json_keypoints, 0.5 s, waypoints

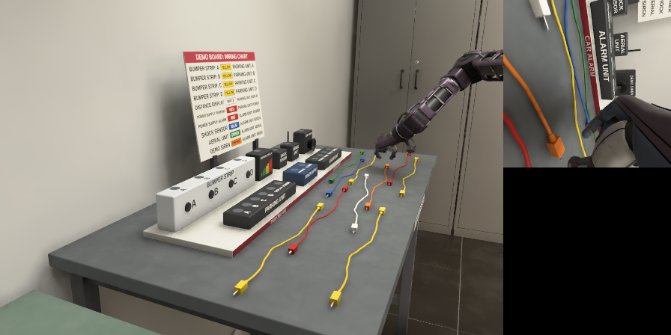R 320 -552 43, -31 -56 -77, 89 -45 -3, 15, tips 13 20 105, 13 59 106, 5 37 63, -8 34 56, -18 32 51. Base. Camera 878 873 396, -6 -96 -26, -100 6 -1
{"arm": {"points": [356.4, -484.7, 134.8, 303.8, -544.1, 43.1, 335.3, -560.0, 42.2], "thumb": [12.9, 19.8, 104.7], "index": [12.9, 58.8, 105.9], "middle": [4.8, 36.7, 62.6], "ring": [-8.5, 33.6, 55.7], "little": [-18.2, 32.2, 50.6]}, "base": [0.0, 0.0, 0.000]}

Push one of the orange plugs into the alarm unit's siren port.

{"arm": {"points": [353.8, -485.3, 120.1, 300.8, -545.5, 29.1, 332.4, -561.5, 28.1], "thumb": [12.9, 19.8, 104.5], "index": [13.2, 59.2, 105.5], "middle": [5.8, 36.7, 62.7], "ring": [-8.5, 33.8, 56.2], "little": [-17.2, 33.2, 49.6]}, "base": [0.1, -0.2, 0.000]}
